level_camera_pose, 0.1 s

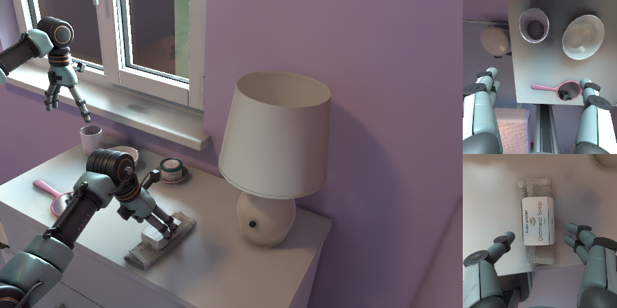R -147 655 715, 27 91 31, 84 -7 -54, 81, tips 0 -50 146, 12 48 147, -12 48 147. L -453 530 1057, 0 100 0, 87 0 -48, 126, tips 0 75 145, 12 -74 147, -12 -74 147. Camera 728, 3 52 85, 100 -6 0
R463664429527591531584493446081t500500500i500500500m500500500 L387632514500600500587500452126t500500500i500500500m500500500

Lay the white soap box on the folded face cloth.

R461655425527591531584493446082t500499500i500501500m500501500
